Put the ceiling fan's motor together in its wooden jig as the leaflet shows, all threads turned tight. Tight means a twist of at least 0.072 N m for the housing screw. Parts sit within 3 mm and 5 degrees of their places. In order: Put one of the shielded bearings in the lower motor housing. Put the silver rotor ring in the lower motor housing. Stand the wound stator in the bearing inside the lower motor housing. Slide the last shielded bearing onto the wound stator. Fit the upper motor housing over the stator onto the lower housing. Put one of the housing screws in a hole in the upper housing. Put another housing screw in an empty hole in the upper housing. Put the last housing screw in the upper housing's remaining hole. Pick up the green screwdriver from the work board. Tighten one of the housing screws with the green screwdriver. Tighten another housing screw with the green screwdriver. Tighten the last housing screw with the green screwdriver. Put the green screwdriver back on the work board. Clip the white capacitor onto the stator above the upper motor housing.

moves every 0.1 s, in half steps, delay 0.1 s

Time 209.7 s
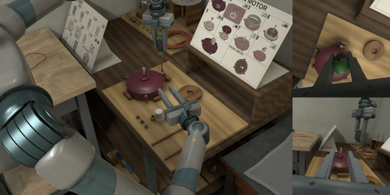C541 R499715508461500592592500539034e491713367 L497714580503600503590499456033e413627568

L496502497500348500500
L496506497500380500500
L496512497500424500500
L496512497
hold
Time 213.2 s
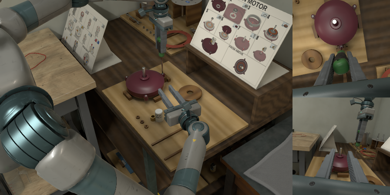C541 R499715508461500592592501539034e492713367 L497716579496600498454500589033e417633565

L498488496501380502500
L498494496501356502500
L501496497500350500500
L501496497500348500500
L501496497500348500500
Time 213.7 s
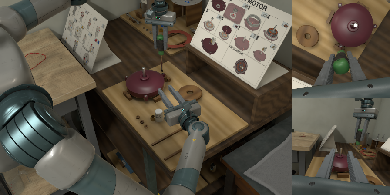C541 R499715508461500592592500539034e491713367 L497714579498600496403499525033e416631565

L499496498500350500500
L499496498500350500500e491494504
L500496500500350500500
L499498498500352500500
L500498500500354500500
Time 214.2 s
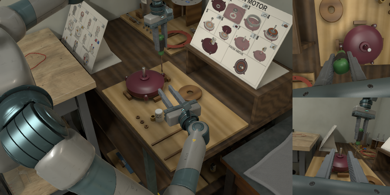C541 R499715508461500592592501539034e491713367 L498714579502600496429499429033e413630567

L497498499500356500500
L497496499500356500500
L497496499500356500500e504488498
L497496499500356500500
L497496499500356500500
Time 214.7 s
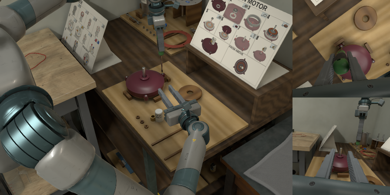C541 R499715508461500592592500539034e491713367 L498714580504600500521499402033e412629568

L497498499500354500500
L496502497501352502500
L496502497501352502500
L496502497501352502500
L496502497502350499500
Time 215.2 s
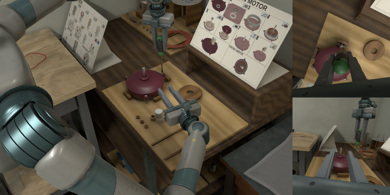C541 R499715508461500592592500539034e491713367 L497715580502600503594499466033e413627567

L496502497502348499500e523498489
L496506497500378500500
L499510498500424500500
L498512496
L498508496
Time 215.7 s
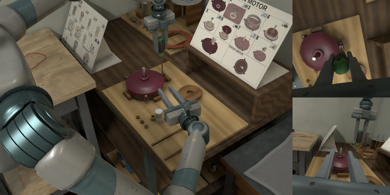C541 R499715508461500592592500539034e491713367 L497716580499600504589499545033e416627566

hold
hold
hold
L499502498500548500500
L499502498500596500500
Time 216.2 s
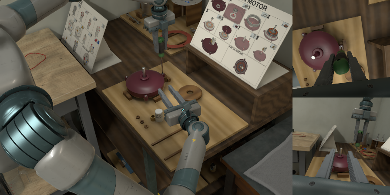C541 R499715508461500592592500539034e491713367 L497717580499600504588499548033e416627566

L499502498500634500500
L499502498500648500500
L499502498500652500500
L499502498500652500500
L498502496500650500500e496510502
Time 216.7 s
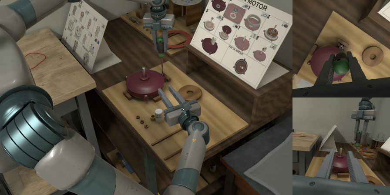C541 R499715508461500592592500539034e491713367 L498717580503600504592499461033e414628567

L498502496500650500500
L498502496500650500500
L498502496500650500500
L498502496500650500500
L496502495500650500500
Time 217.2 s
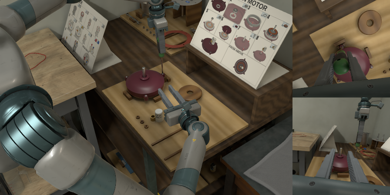C541 R499715508461500592592500539034e491713367 L498717580505600500525499403033e412630568

L496502495500650500500
L496502495500650500500
L496502495501650502500
L496502495501650502500e526508485
L496502497501636502500
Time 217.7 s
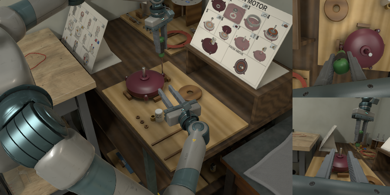C541 R499715508461500592592500539034e491713367 L498717579503600496424499435033e413632567

L495502498500608500500
L495502498500576500500
hold
hold
hold
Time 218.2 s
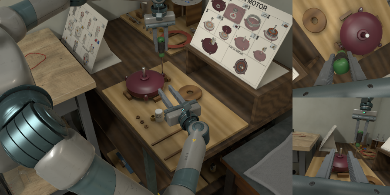C541 R499715508461500592592500539034e491713367 L498717579500600495401499487033e415632566

hold
hold
L497496499
L496488497501500502500
L496472491501490502500
L492456479501476502500
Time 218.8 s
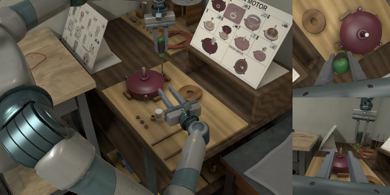C541 R499715508461500592592501539034e491713367 L498717579500600495401499489033e415632566

L489450454500450500500
L487456431502426499500
L486464411500408500500
Re502500508 L484470403500398500500e482472509
L483474397498392501500e489474505
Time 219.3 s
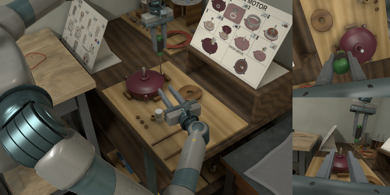C541 R499715508461500592592500539034e491713367 L496708568502600496414500450033e411627568

L481476396498390501500e495474503
R498498501 L482474395499390498500e500476500
R495498507 L482476398499390498500e501474497
R492498515e502506519 L482474398500390500500e510476493
R487498528 L481476396498388501500e515476490
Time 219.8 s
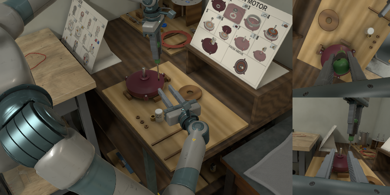C541 R498715509461500592592500539034e491713368 L493704548504600499471500404033e408621569

R485496538501500497500 L482474400498392501500
R484498536 L484482417498410501500
R485496529 L487484437500432500500
L491490464500460500500
R495498507 L493494481
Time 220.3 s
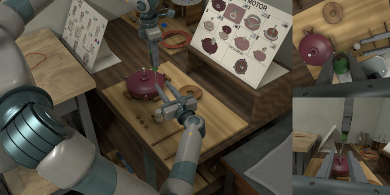C541 R496715515461500592592499539034e491714373 L490700532505600501533500406033e412617568

hold
hold
hold
hold
R492498511
R485498525
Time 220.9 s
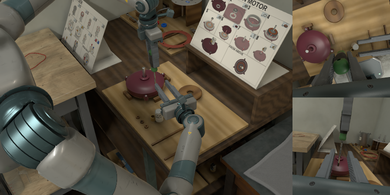C541 R496715516461500592592499539034e491714374 L490700530504600501538499408033e412616567

R474496548501500502500
R470496566
R466496572
R468496567500502500500
R474496552
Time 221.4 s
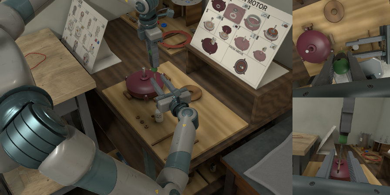C541 R491715527461499592592500539034e489714383 L490700530504600501538500407033e412616567

R482496536
R489496519
R495498507
hold
R499498498500500500466
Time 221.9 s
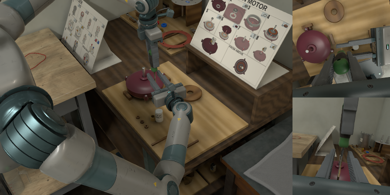C541 R488715533462500592592500538034e488714389 L490700530504600501538499407033e412616567

R499498498
hold
hold
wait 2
L501496497500500500517
hold
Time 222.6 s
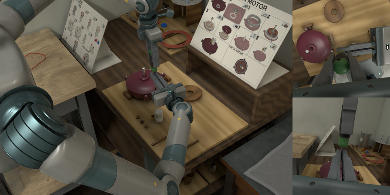C541 R488715533462500592592500538005e488714390 L490700530504600501538499408033e412616567

hold
R499496498499500503500 L501496497501500497500
R499496498493500517500 L512496503504500489500
R499496498485500534500 L529496510509500478500
R498498496475500559500 L550498520516498464500
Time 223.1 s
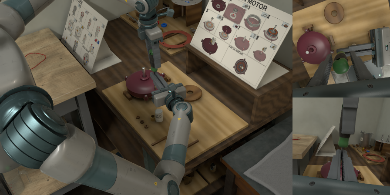C541 R488715534462500592592505538005e488714390 L491700531507600502538499408050e412616567

R498498496469500577500 L564502527521498452500
R498498496463500589500 L569508527524500444500
R499496498461500594500 L566516526525500441500
R499498498460500597500 L559524520525500441500
R499498498459500595500 L550532516525500441500
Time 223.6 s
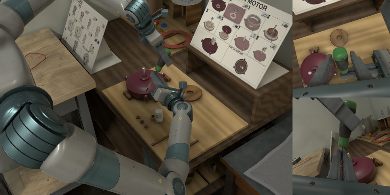C541 R488715533462500592577555532005e493711388 L502701536535592515539500408050e408620570

R499498498463500585500 L537532509521500447500e481580507
R500498496471500568500 L524530504517502456500e482574504
R498498496482500544500 L513518500512502470500e487552502
R498498496 L505510497507500483460e494532501
L503500496503500492460e496510502
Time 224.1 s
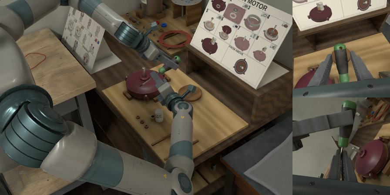C541 R488715533462500592534593514005e497706388 L510708539564572527539500408047e404633571

L499498498501500497467
L499498498
L499498498
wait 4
R501494497
hold
hold
R500494496501500502529
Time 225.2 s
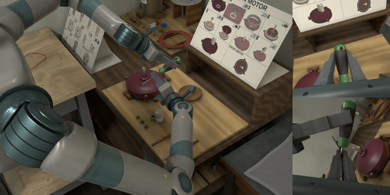C541 R488715533462500592533593513005e498706388 L510708539565571527539500408033e403634571

L497500499
L493498508
R499500494 L486498518499502503500
R505500482 L470502526495508513500
R513498463 L450508526491516527500
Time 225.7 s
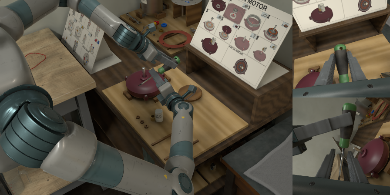C541 R488714533462500592532594514034e498706387 L509708540565571527538500408033e402635572

R526498430 L433516513486526545500
R540498399 L418522495484534559500
R549496376500500496500 L413528480485542561500e502426499
R556492364503498488500e520484386 L408536471487552555500e501450497
R557488361505496473500 L408552471493562537500e480486505
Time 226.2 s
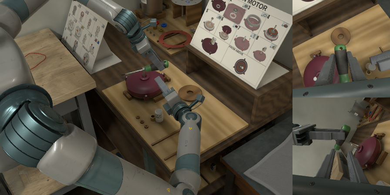C541 R495714517462501593533593513034e500706374 L495713542542590509518501402033e396624574

R558484363509494460500 L407568474497574517500e452520515
R559478365512492447500 L405580475497582499500e432540520
R558478367512492438500 L405586475496586491500e423544520
R557476370513492436500 L406588472494586487500
R556478373512492437500 L411586472493584486500
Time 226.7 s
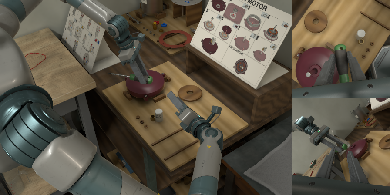C541 R507711490460507591560577520034e504700351 L476728537533594487466499406033e387625577

R555478375512492438500 L415584472491580486500
R556478377512492438500 L416584474489578487500e448564503
R558476376512492438500 L425586479490570489500e457574499
R561476373513492436500 L436586482491558491500
R561476373512492434500 L455582489495540494500
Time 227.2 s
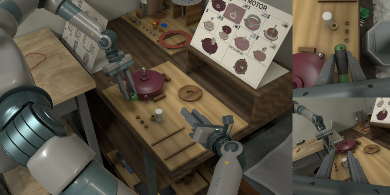C541 R519707465461517590586543529034e504691331 L460746532528589464423498436033e375637578

R559478374513492436500 L474572493
R551478391511492444500 L488554494
R539482416509494458500 L495536498
R525488446507496472500 L497520499
hold
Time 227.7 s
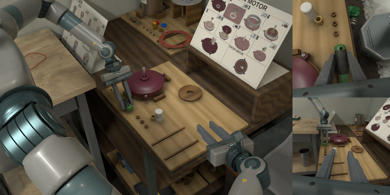C541 R530703443465525590594505535034e501682315 L456758531524588459415499447033e374647577

hold
hold
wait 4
R496498502
hold
R497500504
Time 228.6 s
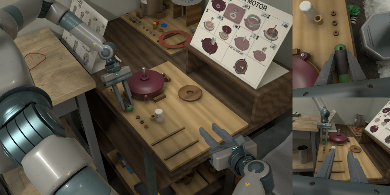C541 R531703441466525590594501535034e500681314 L456758531524588460415499447033e375647577

hold
hold
hold
L497502499499502498514
hold
L497500499
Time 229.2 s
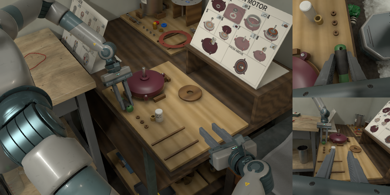C541 R531703441466525590594501535034e500682314 L456758531524588460415499447034e375647577

L499496498
R496496497 L499492498
L499482498
L499466498
L504448494503510501500
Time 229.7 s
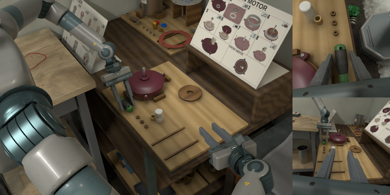C541 R530703441466525590594501535034e500681314 L456758531524588459415499448047e374647577

L510436488505522502500
L519442480509544505500e559466498
L527456473513564505500
L535472472516578506500
L539480470520586504500
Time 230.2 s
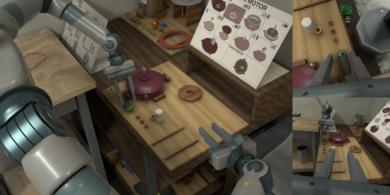C541 R530703441466525590594501535034e500681314 L459748528515590459406500465047e380642577

L542484468521590501500
L543486470521592498500e629482460
L544486472521592497500
L545486474520592495500
L550486474518590491500
